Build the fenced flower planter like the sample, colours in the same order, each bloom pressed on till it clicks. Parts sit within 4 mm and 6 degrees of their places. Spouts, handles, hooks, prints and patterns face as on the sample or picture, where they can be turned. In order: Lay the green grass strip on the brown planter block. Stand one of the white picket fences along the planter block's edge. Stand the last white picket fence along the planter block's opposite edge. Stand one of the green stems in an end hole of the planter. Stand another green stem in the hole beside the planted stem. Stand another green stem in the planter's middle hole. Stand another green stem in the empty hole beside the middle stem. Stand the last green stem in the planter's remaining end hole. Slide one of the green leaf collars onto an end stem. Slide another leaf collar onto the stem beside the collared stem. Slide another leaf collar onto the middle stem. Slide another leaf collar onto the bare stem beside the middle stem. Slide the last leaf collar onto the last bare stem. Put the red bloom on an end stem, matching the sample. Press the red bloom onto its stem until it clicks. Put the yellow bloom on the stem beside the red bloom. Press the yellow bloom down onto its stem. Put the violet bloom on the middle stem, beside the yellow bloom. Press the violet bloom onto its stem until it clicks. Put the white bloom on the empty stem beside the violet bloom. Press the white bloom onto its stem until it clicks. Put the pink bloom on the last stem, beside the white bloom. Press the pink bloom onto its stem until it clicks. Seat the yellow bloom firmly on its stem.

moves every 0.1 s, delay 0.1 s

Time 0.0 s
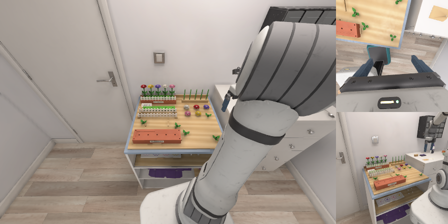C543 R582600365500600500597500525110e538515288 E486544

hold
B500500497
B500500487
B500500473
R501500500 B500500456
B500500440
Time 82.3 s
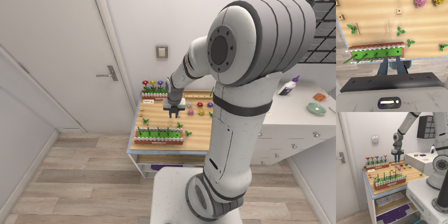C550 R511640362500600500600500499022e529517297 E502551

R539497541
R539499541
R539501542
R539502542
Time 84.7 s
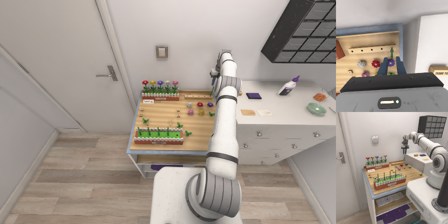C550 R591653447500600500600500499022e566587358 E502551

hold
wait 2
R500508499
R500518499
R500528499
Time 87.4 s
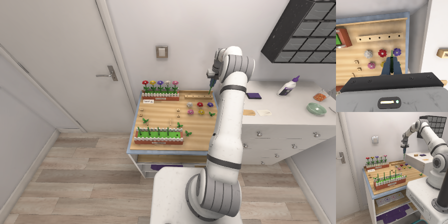C550 R577644430501600501600499499007e557554345 E502551

R465491456
R465493456
R465495456
R465495457
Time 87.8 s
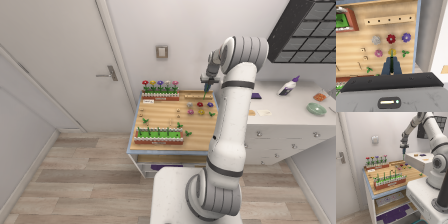C550 R562641411501600501600499499007e549537331 E502551

R465496457
R465497456
R464498456
R464499457
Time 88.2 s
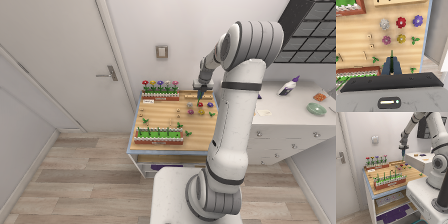C550 R547640393501600501600499499007e542526318 E502551

R465500457
R465502456
R465503456
R465505457
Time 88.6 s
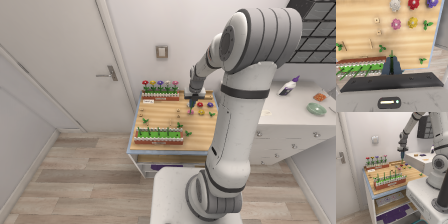C550 R533641374501600501600499499007e536520306 E502551

R465507458
R466511458
R470518463
R475524469
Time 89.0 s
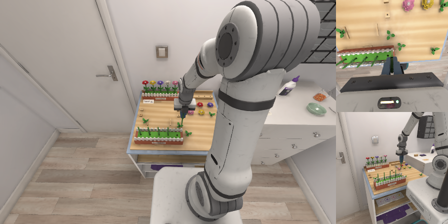C550 R517647356501600501600499499007e531517299 E502551

R485524482
R494519493
R500511499
hold
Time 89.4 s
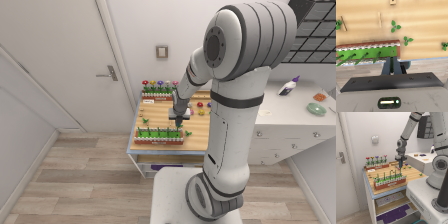C550 R515654352500600500600500499007e528519302 E502551

hold
hold
R500500501
hold
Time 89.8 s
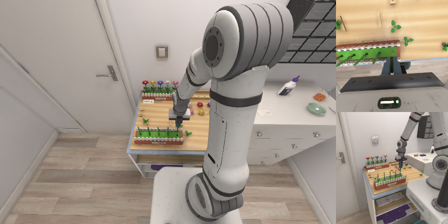C550 R515654352500600500600500499007e528519302 E502551

hold
hold
R500503495
R500508491
R500512492
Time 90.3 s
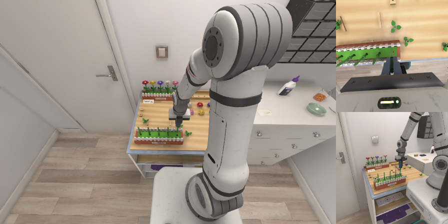C550 R515655351500600500600500499007e528519303 E502551

R500514496
R500514499
R500512499
R500510500
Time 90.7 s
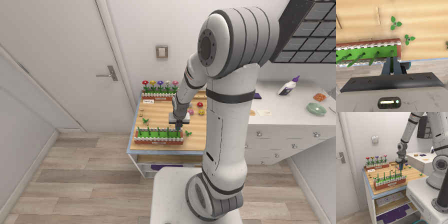C550 R515662349500600500600500499007e527521307 E502551

R500509500
R500507500
hold
hold
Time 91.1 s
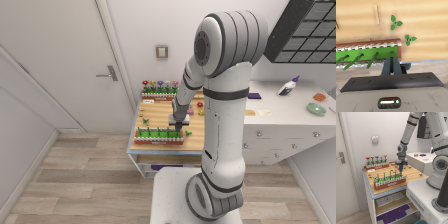C550 R515664349500600500600500499007e526522310 E502551

hold
R500508500
R500513500
R500516500
R500517500
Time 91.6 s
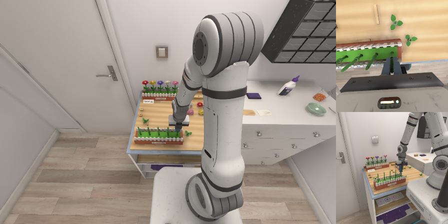C550 R515667349500600500600500499007e525524313 E502551

R500517500
R500515500
R500514500
hold
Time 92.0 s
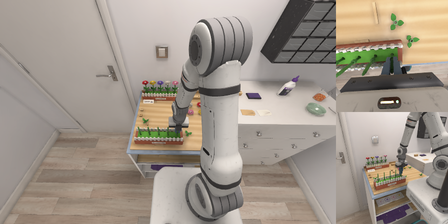C550 R515670350500600501600500499008e524526316 E502551

hold
hold
R500504500
R500500500499500500515
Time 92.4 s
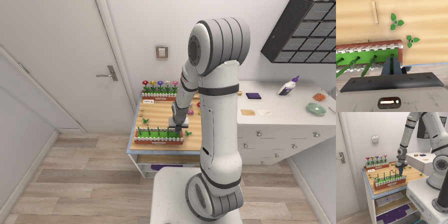C550 R515670350500600500600500499007e524526316 E502551

R500499500
hold
hold
hold
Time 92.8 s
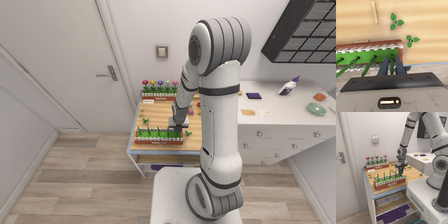C550 R515670350500600500600500499022e524526315 E502551

hold
R500491500
R500481500
R500467499
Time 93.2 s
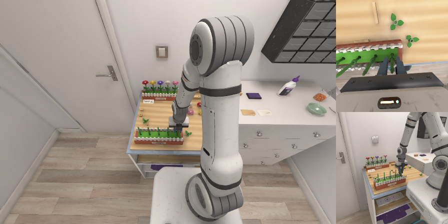C550 R515666349500600500600500499022e525524312 E502551

R500459500500499500500
R501458503500495500500
R502467507500489500531
R503488516500484500500
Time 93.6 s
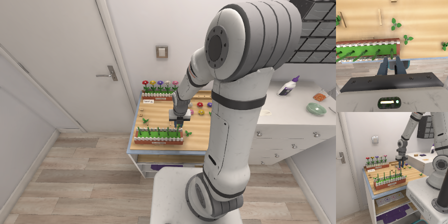C550 R515650351500600500600500507022e530517298 E502551

R504508523500482500500
R505522525500481500500
R504527522500481500500
R504528519500480500500
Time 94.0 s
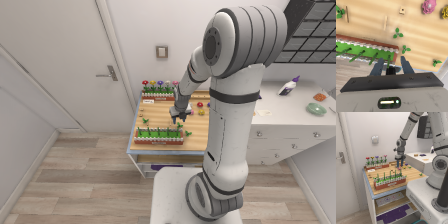C550 R517657360500600500594500533053e528522309 E502551

R504528519500480500500
R504529518501481500500
R504530517501481500500
R503530516500480500500
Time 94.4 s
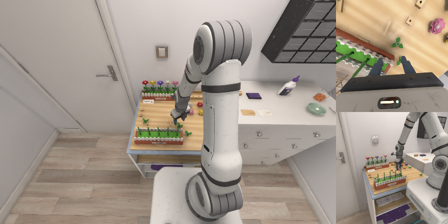C550 R519669368500600500581500559053e527530323 E502551

R503529515500481500500
R502525512500484500500
R502519508501488500500
R501510504501494500500
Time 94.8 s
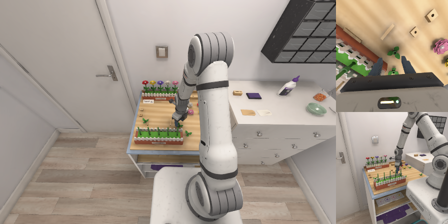C550 R519680373500600500565500576053e526538332 E502551

hold
hold
hold
hold
hold
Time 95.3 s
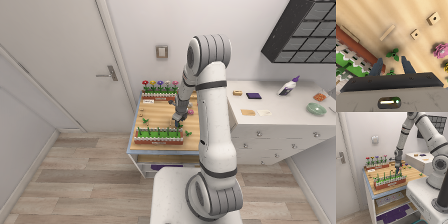C550 R520680373500600500564500577053e526539333 E502551

hold
R500505500
R500511501
R501518501500499500500
R501520501
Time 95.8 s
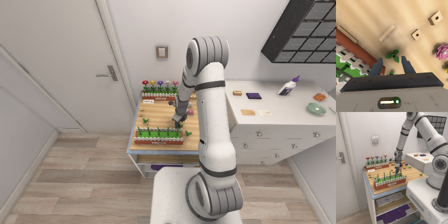C550 R520686374500600500563500578053e526542336 E502551

R500518500
R500513500500500500497
R500507500
R500503500
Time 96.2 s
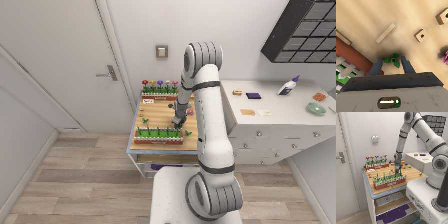C550 R520691374500600500563500578050e525546340 E502551

R500501500500500500497
hold
R500500500500500500497
hold
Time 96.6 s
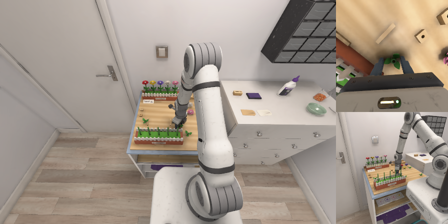C550 R520691374500600500563500578044e525546340 E502551

R500500499500500500497
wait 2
R500500500500500500497
hold
R500498500
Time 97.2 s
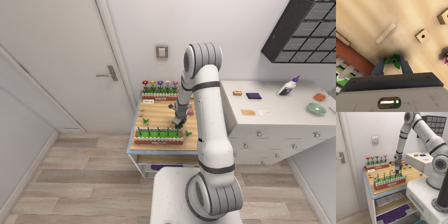C550 R520691374500600500563500578044e525546340 E502551

R500491500
R499482500
R491471498500496500500
R481462495500491500500
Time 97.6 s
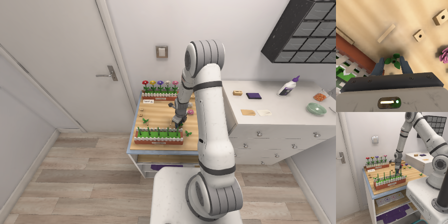C550 R517682373500600500560499580044e525541335 E502551

R468461492500488500500
R460465490500487500500
R454470489500487500500
R452473489500487501500
